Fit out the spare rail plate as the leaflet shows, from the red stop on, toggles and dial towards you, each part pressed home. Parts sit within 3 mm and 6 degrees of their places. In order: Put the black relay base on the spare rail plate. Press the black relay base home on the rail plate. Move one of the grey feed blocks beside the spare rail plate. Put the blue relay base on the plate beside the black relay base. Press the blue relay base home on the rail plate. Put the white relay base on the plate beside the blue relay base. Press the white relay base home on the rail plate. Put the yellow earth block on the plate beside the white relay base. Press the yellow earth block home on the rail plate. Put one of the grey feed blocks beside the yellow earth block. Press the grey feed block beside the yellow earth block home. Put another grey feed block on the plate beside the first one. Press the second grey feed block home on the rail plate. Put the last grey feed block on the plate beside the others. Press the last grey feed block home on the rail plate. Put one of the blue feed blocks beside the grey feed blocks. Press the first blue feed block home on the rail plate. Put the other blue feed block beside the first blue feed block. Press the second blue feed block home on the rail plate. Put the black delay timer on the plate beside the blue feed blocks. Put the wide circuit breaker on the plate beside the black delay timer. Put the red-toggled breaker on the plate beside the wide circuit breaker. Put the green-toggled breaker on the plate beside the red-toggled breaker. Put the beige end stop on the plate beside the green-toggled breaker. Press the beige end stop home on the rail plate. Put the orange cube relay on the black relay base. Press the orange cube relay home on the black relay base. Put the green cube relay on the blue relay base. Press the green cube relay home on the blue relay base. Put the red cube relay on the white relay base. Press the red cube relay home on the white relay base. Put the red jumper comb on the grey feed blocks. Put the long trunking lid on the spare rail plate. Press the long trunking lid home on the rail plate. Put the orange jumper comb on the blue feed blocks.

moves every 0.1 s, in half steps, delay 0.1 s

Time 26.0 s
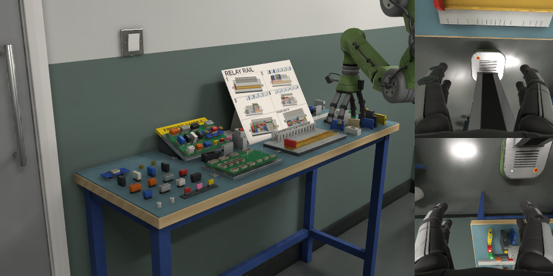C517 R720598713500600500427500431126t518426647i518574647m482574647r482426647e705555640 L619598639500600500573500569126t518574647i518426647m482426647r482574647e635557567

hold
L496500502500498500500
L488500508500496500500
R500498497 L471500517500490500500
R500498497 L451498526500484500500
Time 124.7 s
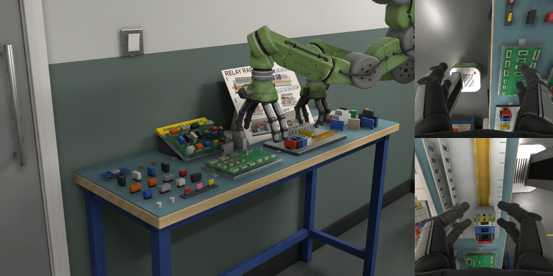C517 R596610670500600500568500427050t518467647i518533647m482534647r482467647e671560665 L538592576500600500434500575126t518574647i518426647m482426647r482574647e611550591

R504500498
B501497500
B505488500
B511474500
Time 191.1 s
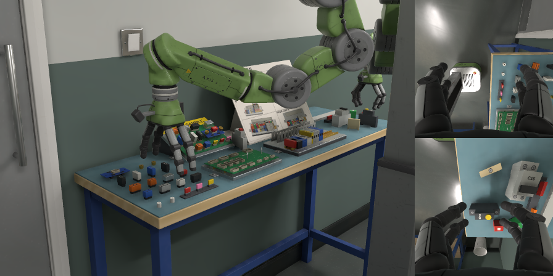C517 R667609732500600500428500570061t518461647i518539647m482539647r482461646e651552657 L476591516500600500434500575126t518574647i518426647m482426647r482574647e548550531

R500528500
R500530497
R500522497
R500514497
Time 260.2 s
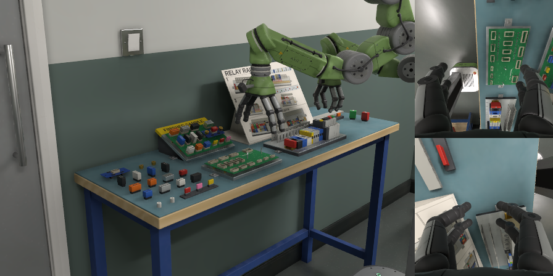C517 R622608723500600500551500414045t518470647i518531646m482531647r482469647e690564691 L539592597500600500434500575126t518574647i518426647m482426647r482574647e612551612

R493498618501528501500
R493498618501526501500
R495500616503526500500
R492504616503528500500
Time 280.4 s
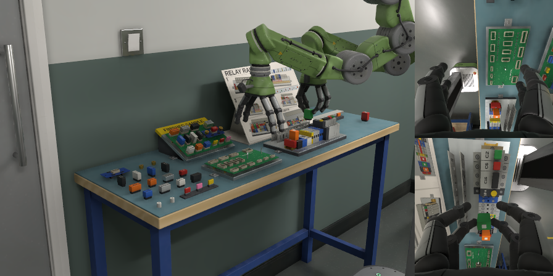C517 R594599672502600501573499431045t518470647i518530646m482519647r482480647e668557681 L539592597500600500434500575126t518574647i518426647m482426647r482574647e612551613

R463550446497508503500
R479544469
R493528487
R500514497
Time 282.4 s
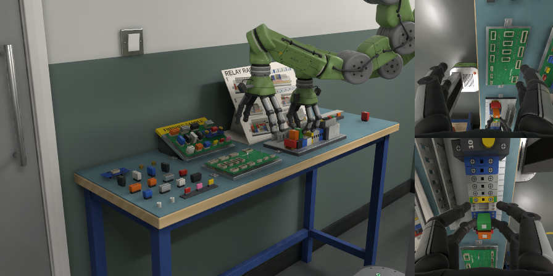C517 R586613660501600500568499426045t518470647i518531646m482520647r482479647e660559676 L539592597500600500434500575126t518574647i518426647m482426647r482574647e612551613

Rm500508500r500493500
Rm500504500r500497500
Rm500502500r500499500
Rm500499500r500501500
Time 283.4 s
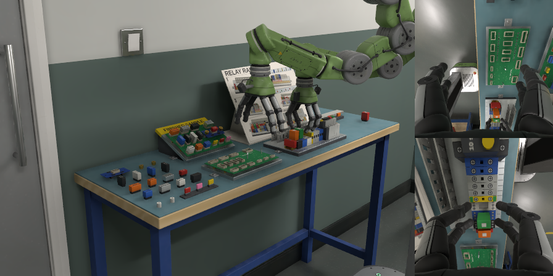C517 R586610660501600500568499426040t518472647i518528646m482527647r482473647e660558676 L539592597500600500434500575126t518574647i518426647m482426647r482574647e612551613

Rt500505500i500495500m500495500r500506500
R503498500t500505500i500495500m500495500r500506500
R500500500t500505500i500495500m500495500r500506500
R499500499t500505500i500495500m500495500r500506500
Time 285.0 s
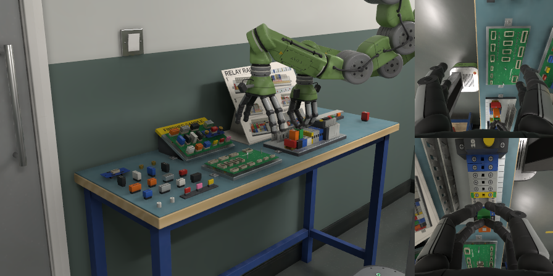C517 R585610659499600500568501427003t518491646i518509646m482508645r482493644e660558676 L540591597500600500434500575126t518574647i518426647m482426647r482574647e612551613

R507540501r500494504
R507540501m500503503r500494505
Rm500504504r500493506
Rr500492506
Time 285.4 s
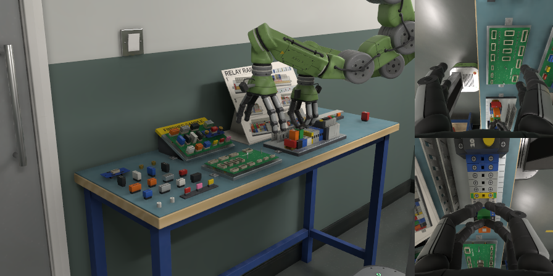C517 R585610659497600499568501427003t518491646i518509646m482508644r482494643e660558676 L540591597499600500434500575126t518574647i518426647m482426647r482574647e612551613

hold
R506536500t500496500i500504500m500508505r500486507
R506516500t500490500i500510500m500516505r500478507
R504496501t500486500i500514500m500525504r500469506
R509480508t500484500i500517500m500534503r500460504
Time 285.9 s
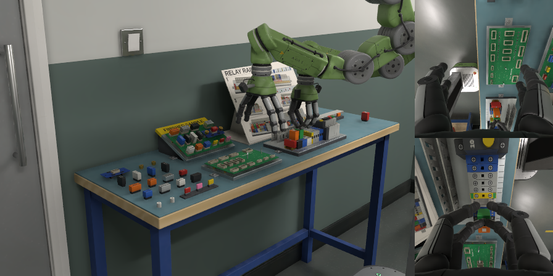C517 R585610659498600499568501427015t518484647i518515646m482510646r482491645e660558676 L540591597499600500434500575126t518574647i518426647m482426647r482574647e612551612

R519470521t500488500i500513500m500529500r500466500
R538460541m500506498r500496498
R557462559500498500500m500494498r500510498
R571474576499498501500m500491499r500513499
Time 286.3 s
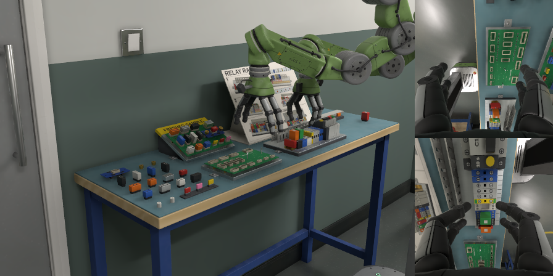C517 R589604665500600500569500427044t518470647i518530646m482538647r482459648e663558678 L539592597500600500434500575126t518574647i518426647m482426647r482574647e612551612

R576490586
R577500593500498500500
R576500591500498500500
R577500593500498500500
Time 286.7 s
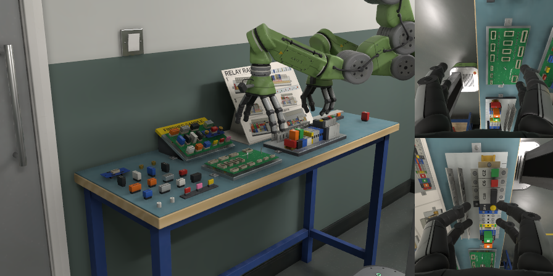C517 R604602683498600498570500428045t518469647i518530646m482531646r482469647e677561684 L539591597500600500434500575126t518574647i518426647m482426647r482574647e612551612

R577500593500498500500
R579502594500498500500
R579502594500498500500
R577500596500498500500
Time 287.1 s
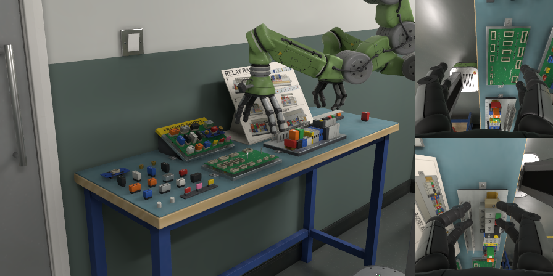C517 R620602702497600497570500429045t518469647i518530646m482531646r482469647e692562687 L539592597500600500434500575126t518574647i518426647m482426647r482574647e612551612

R577500596500498500500
R577500596
R576500597500498500500
R575500596
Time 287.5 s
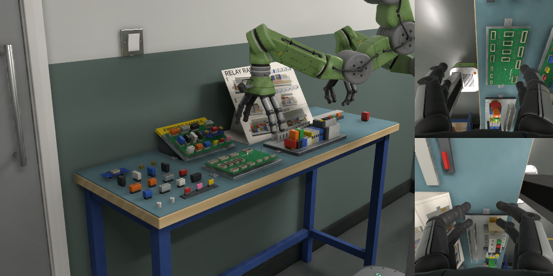C517 R635602721496600496571500430045t518469647i518530646m482531646r482469647e701561686 L539592597500600500434500575126t518574647i518426647m482426647r482574647e612551612

R577502596500498500500
R580504593
R583510590499498501500
R587524585
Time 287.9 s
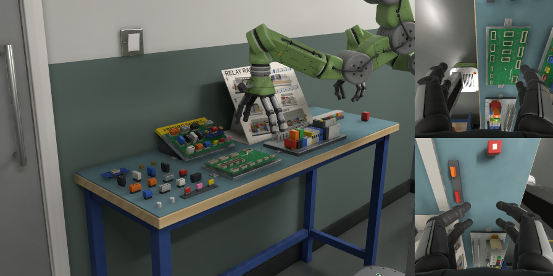C517 R650602740495600495572500431045t518469647i518530646m482531646r482469647e702559686 L539592597500600500434500575126t518574647i518426647m482426647r482574647e612551612

R593540580
R595552563501500501500
R589556546501498501500
R570544528
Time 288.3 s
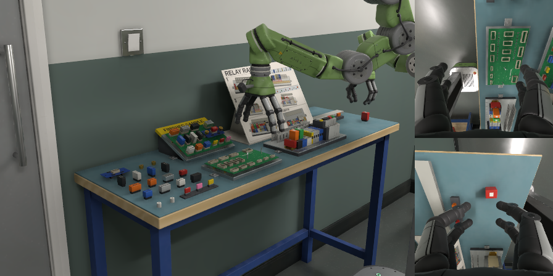C517 R668610755494600493572500431045t518469647i518530646m482531646r482469647e701560689 L539592597500600500434500575126t518574647i518426647m482426647r482574647e612551612

R547528514
R524514506
hold
hold
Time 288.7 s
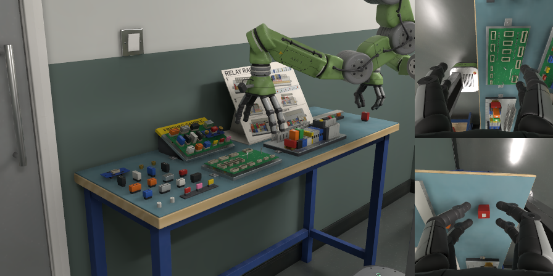C517 R676616758494600494573500432045t518469647i518530646m482531646r482469647e702562688 L539592597500600500434500575126t518574647i518426647m482426647r482574647e612551612

R501500499
hold
hold
R501510499500502500500
R503522497
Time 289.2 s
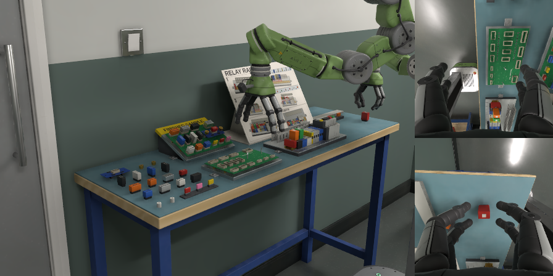C517 R676616758494600494573500431045t518469647i518530646m482531646r482469647e702562688 L539592597500600500434500575126t518574647i518426647m482426647r482574647e612551612

R503530497499502501500
R503530500
R501524499
R501516499
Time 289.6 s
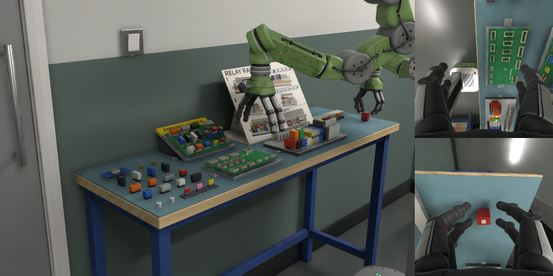C517 R676622757494600493572500431045t518469647i518530646m482531646r482469647e702564688 L539592597500600500434500575126t518574647i518426647m482426647r482574647e612551612

hold
hold
hold
Rm500491501r500510500
R503500500
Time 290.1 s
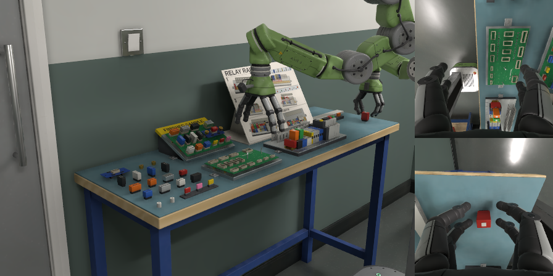C517 R676623757494600494572500431045t518469647i518530646m482531646r482469647e702564688 L539592597500600500434500575126t518574647i518426647m482426647r482574647e612551612

Rm500491500r500510500
Rm500493499r500506500
hold
Rm500494499r500504499
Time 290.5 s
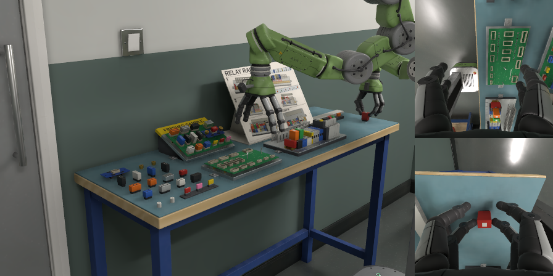C517 R676623757494600494572500431045t518469647i518530646m482522647r482480647e702564688 L539592597500600500434500575126t518574647i518426647m482426647r482574647e612551612

Rm500491499r500506499
Rm500489498r500508498
Rm500489498r500511497
Rm500488496r500513496
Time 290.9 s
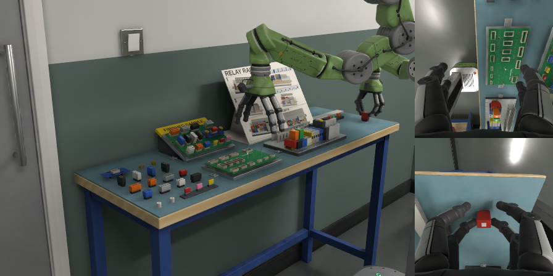C517 R676623757494600494572500431045t518469647i518530646m482520647r482480647e702564688 L539592597500600500434500575126t518574647i518426647m482426647r482574647e612551612

Rm500487495r500514495
hold
R500498497
R491488492
R478472485
R454446470
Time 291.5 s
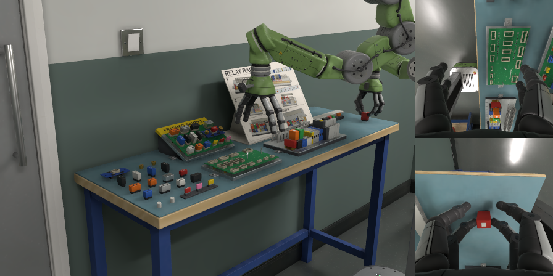C517 R676623757494600494572500431045t518469647i518530646m482519647r482480647e702564687 L539592597500600500434500575126t518574647i518426647m482426647r482574647e612551612

R431424457
R412412441500502500500
R402412435
R399428429
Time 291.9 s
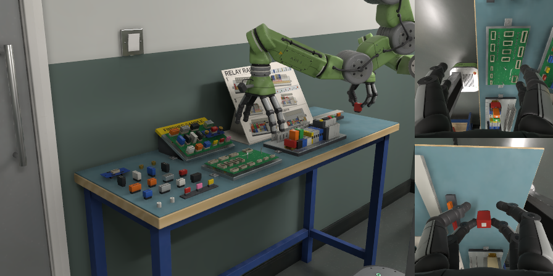C517 R663609749494600494572500430045t518469647i518530646m482519647r482480647e703561686 L539592597500600500434500575126t518574647i518426647m482426647r482574647e612551612

R399452426497502500500
R402478423
R406492422497502503500
R410498417
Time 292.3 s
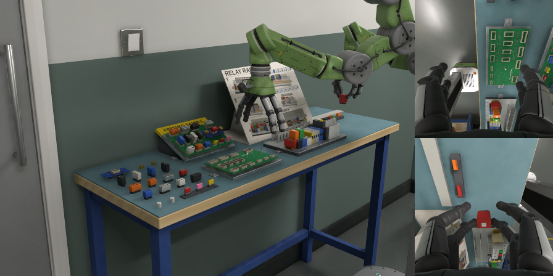C517 R642598734495600495571500429045t518469647i518530646m482519647r482480647e700558688 L539592597500600500434500575126t518574647i518426647m482426647r482574647e612551612

R413498415499502501500
R416500409499502501500
R420500407
R425498404499502501500
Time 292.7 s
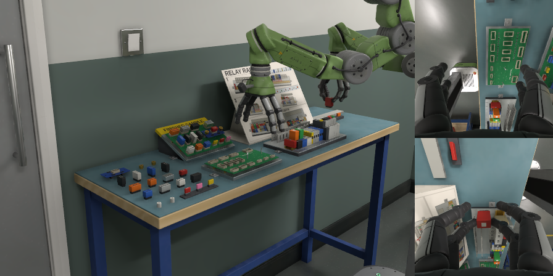C517 R624598717495600495570500428045t518469647i518530646m482519647r482480647e693560690 L539592597500600500434500575126t518574647i518426647m482426647r482574647e612551612

R428498401
R432498397499502501500
R435500394497502503500
R436500393
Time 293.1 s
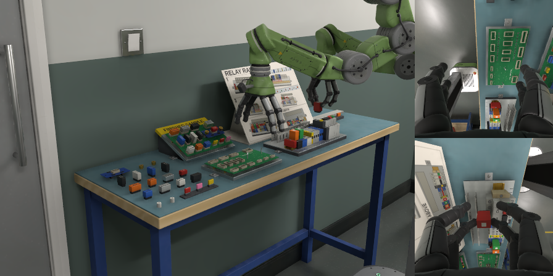C517 R608598697495600495569500428045t518469647i518530646m482519647r482480647e684561688 L539592597500600500434500575126t518574647i518426647m482426647r482574647e612551612

R441502391499502501500
R446514397
R452530405499502501500
R464544427
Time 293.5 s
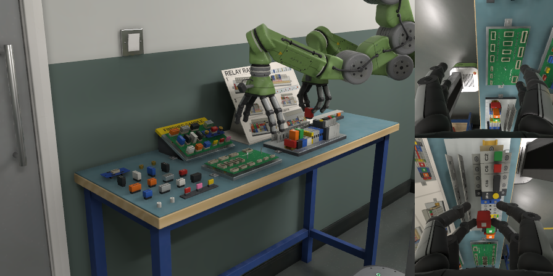C517 R596600675495600495568500427045t518469647i518530646m482519647r482480647e673561683 L539592597500600500434500575126t518574647i518426647m482426647r482574647e612551612

R476550450
R489544473
R497528492
R503512500
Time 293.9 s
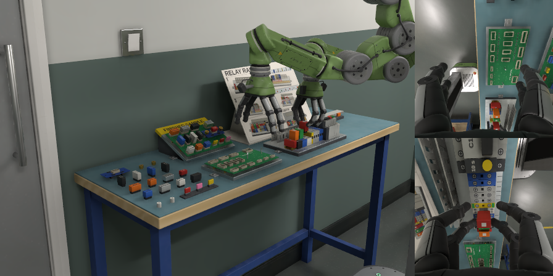C517 R590609664495600495568500426045t518469647i518530646m482519647r482480647e668563679 L539592597500600500434500575126t518574647i518426647m482426647r482574647e612551613

R501504501
hold
hold
R503502503
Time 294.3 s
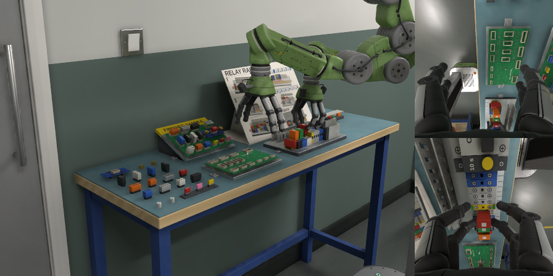C517 R590611664494600494568500426045t518469647i518530646m482519647r482480647e668563680 L539592597500600500434500575126t518574647i518426647m482426647r482574647e612551613

R503506503501502501500
R503506503
R504504501500500500500
R503504500
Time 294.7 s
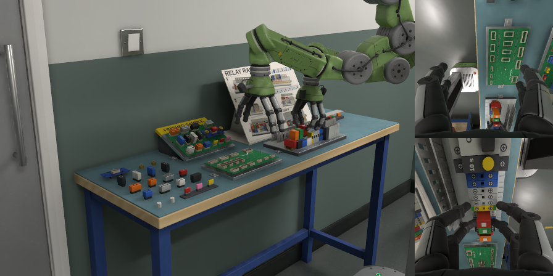C517 R590612664494600495567500426045t518469647i518530646m482519647r482480647e669564680 L539592597500600500434500575126t518574647i518426647m482426647r482574647e612551613

R503506500
R503506500
R503506500
hold
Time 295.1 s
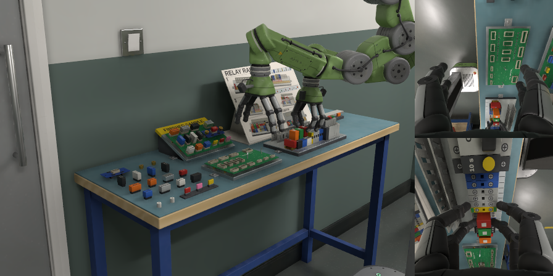C517 R590613664494600494567500426045t518469647i518530646m482519647r482480647e669564680 L539592597500600500434500575126t518574647i518426647m482426647r482574647e612551613

hold
Rm500509500r500491500
hold
R503500500m500508499r500491500
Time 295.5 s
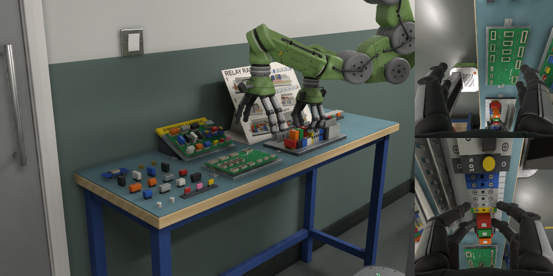C517 R590614664494600494567500426045t518469647i518530646m482520647r482479647e669564680 L539592597500600500434500575126t518574647i518426647m482426647r482574647e612551613

Rm500508500r500493500
Rm500504500r500497500
Rm500501500r500499500
Rr500501500
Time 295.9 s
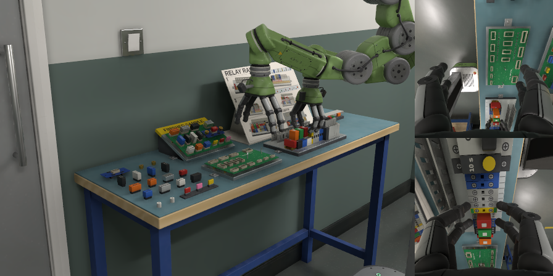C517 R590614664494600494567500426045t518469647i518530646m482530647r482470647e669564680 L539592597500600500434500575126t518574647i518426647m482426647r482574647e612551613

hold
hold
R503474500t500505500i500495500m500495500r500506500
R503452500
R503460500t500505500i500495500m500495500r500506500
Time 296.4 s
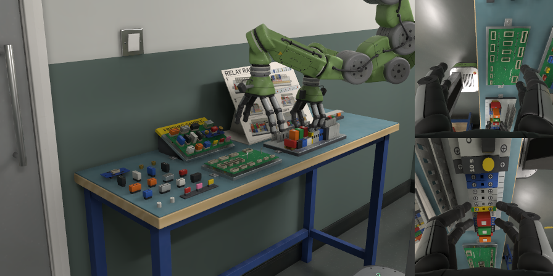C517 R590611664494600494567500426040t518472647i518528646m482528647r482473647e669564680 L539592597500600500434500575126t518574647i518426647m482426647r482574647e612551613

R503484500t500505500i500495500m500495500r500506500
R503498500t500505500i500495500m500495500r500506500
Rt500505500i500495500m500495500r500506500
R503502500500498500500t500505500i500495500m500495500r500506500
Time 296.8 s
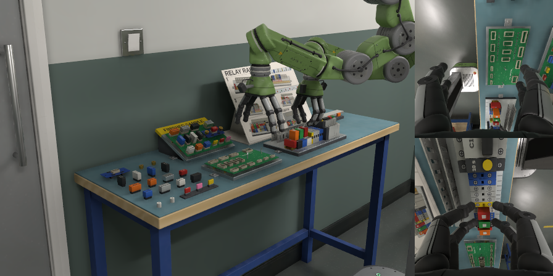C517 R590607664494600494567500426028t518478647i518522646m482522647r482480647e668562680 L539592597500600500434500575126t518574647i518426647m482426647r482574647e612551613

Rt500505500i500495500m500495500r500506500
R504500501t500505500i500495500m500495500r500506500
Rt500505500i500495500m500495500r500506500
Rt500505500i500495500m500495500
